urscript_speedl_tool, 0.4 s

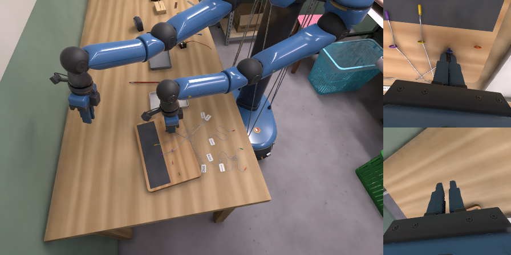R -365 596 414, -20 96 -19, 8 21 97, 14. L -81 710 439, -3 100 -1, -22 0 97, 7. Camera 739, 0 85 53, 100 0 0

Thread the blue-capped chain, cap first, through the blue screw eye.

speedl(in_tool([0.000, 0.000, 0.000, 0.00, 0.00, 0.00]), a=5) # right
rq_move(218) # right
speedl(in_tool([0.000, 0.000, 0.000, 0.00, 0.00, 0.00]), a=5) # left
rq_move(239) # left
